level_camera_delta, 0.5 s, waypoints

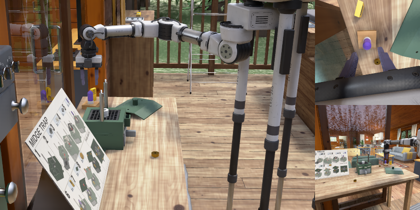R -296 582 1913, 0 100 0, 100 0 2, 48. Base. Camera 1504, 0 34 94, 100 -1 0

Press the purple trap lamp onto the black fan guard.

R499518502501500500500 B500500500
